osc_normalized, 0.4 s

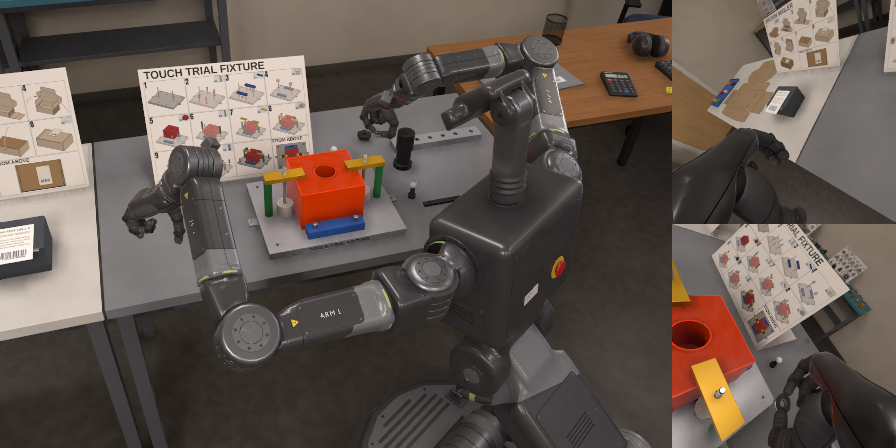R 480 -163 168, -6 -1 -100, 100 0 -6, 10, tips 18 29 107, 18 63 108, 6 45 65, -10 42 58, -22 41 52. L 523 450 212, 0 0 -100, -89 -45 0, 61, tips 15 -9 125, 24 -85 125, 6 -84 126, -10 -41 66, -22 -40 59. Base. Camera -336 926 1084, 49 -56 -67, -74 -68 4

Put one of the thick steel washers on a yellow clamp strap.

[-0.096, 0.362, -0.024, 0.003, 0.015, 0.011, 1.00, 0.000, 0.000, 0.000, 0.000, 0.000, 0.000, 0.000, 0.000, 0.000, 0.000, 0.000, 0.000, 0.000, 0.000, 0.000, 0.000, 0.007, -0.003, 0.000, 0.000, 0.000, -0.26, 0.000, 0.000, 0.000, 0.000, 0.000, 0.000, 0.000, 0.000, 0.000, 0.000, 0.000, 0.000, 0.000, 0.000, 0.000, 0.000, 0.000, 0.000]
